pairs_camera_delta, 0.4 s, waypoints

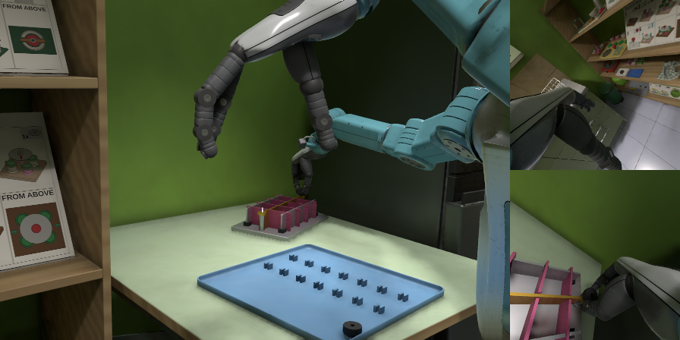R 131 53 1503, -3 98 18, -43 -18 89, 11, tips 15 30 124, 15 67 125, 6 45 63. L 13 -28 496, -2 98 18, 95 -4 31, 96, tips 15 12 123, 21 -106 124, 4 -106 125. Base. Camera 400, 3 -98 -18

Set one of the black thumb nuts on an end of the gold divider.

R: position x=+0 y=+1 z=+0 rotation rx=-0.1 ry=+0.0 rz=-0.1 grip=-1 thumb thumb_x=-15 thumb_y=+2 thumb_z=+0 index index_x=+15 index_y=-1 index_z=+0 middle middle_x=+0 middle_y=+0 middle_z=+3 | L: position x=+0 y=+0 z=+0 | base forward=+0 left=+0 turn_left=+0.0
